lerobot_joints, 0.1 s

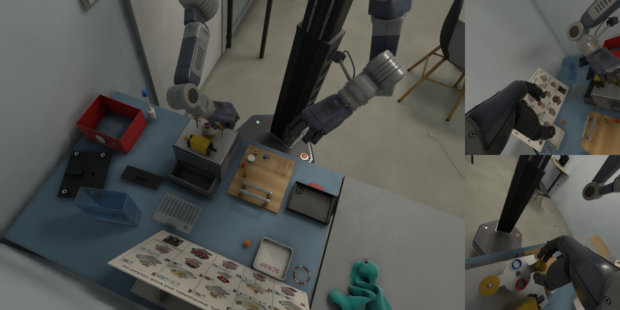R joints -7 63 -72 26 94 -94 -124, 474 15 226, -1 0 -100, -89 46 1, 28, tips 15 25 124, 24 69 125, 6 68 125, -10 41 66, -22 40 59. L joints 74 24 -52 120 47 -84 -20, 457 271 414, 25 -9 -97, -91 33 -26, 64, tips 15 -7 125, 24 -86 126, 7 -86 126, -10 -41 66, -21 -39 59. Torso joints 810. Base. Camera 898 404 1068, -38 -30 -88, -67 74 4
{"right_j1.pos": -6.9, "right_j2.pos": 63.4, "right_j3.pos": -72.4, "right_j4.pos": 25.8, "right_j5.pos": 94.5, "right_j6.pos": -93.8, "right_j7.pos": -124.0, "right_grip.pos": 30, "right_thumb_x.pos": 14.8, "right_thumb_y.pos": 25.1, "right_thumb_z.pos": 124.4, "right_index_x.pos": 24.1, "right_index_y.pos": 68.6, "right_index_z.pos": 125.0, "right_middle_x.pos": 6.2, "right_middle_y.pos": 68.5, "right_middle_z.pos": 125.2, "right_ring_x.pos": -9.8, "right_ring_y.pos": 40.6, "right_ring_z.pos": 65.7, "right_little_x.pos": -21.5, "right_little_y.pos": 39.6, "right_little_z.pos": 59.4, "left_j1.pos": 74.1, "left_j2.pos": 23.8, "left_j3.pos": -51.6, "left_j4.pos": 119.6, "left_j5.pos": 46.6, "left_j6.pos": -83.6, "left_j7.pos": -20.3, "left_grip.pos": 67, "left_thumb_x.pos": 14.8, "left_thumb_y.pos": -7.0, "left_thumb_z.pos": 124.6, "left_index_x.pos": 23.7, "left_index_y.pos": -86.4, "left_index_z.pos": 125.5, "left_middle_x.pos": 6.7, "left_middle_y.pos": -86.4, "left_middle_z.pos": 125.6, "left_ring_x.pos": -9.8, "left_ring_y.pos": -40.5, "left_ring_z.pos": 65.9, "left_little_x.pos": -21.4, "left_little_y.pos": -38.7, "left_little_z.pos": 59.2, "t1.pos": 809.6, "forward.pos": 0.0, "left.pos": 0.0, "turn_left.pos": 0.0}

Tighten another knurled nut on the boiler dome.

{"right_j1.pos": -7.0, "right_j2.pos": 63.4, "right_j3.pos": -72.4, "right_j4.pos": 25.7, "right_j5.pos": 94.4, "right_j6.pos": -93.7, "right_j7.pos": -123.8, "right_grip.pos": 29, "right_thumb_x.pos": 14.6, "right_thumb_y.pos": 25.4, "right_thumb_z.pos": 124.4, "right_index_x.pos": 24.0, "right_index_y.pos": 67.9, "right_index_z.pos": 125.0, "right_middle_x.pos": 6.2, "right_middle_y.pos": 68.3, "right_middle_z.pos": 125.1, "right_ring_x.pos": -9.8, "right_ring_y.pos": 40.6, "right_ring_z.pos": 65.3, "right_little_x.pos": -21.3, "right_little_y.pos": 39.6, "right_little_z.pos": 59.5, "left_j1.pos": 74.1, "left_j2.pos": 23.8, "left_j3.pos": -51.5, "left_j4.pos": 119.5, "left_j5.pos": 46.7, "left_j6.pos": -83.5, "left_j7.pos": -20.4, "left_grip.pos": 67, "left_thumb_x.pos": 14.8, "left_thumb_y.pos": -6.7, "left_thumb_z.pos": 124.6, "left_index_x.pos": 23.7, "left_index_y.pos": -86.1, "left_index_z.pos": 125.8, "left_middle_x.pos": 6.6, "left_middle_y.pos": -87.0, "left_middle_z.pos": 125.6, "left_ring_x.pos": -9.9, "left_ring_y.pos": -40.2, "left_ring_z.pos": 65.4, "left_little_x.pos": -21.2, "left_little_y.pos": -38.6, "left_little_z.pos": 59.1, "t1.pos": 809.6, "forward.pos": 0.0, "left.pos": 0.0, "turn_left.pos": 0.0}
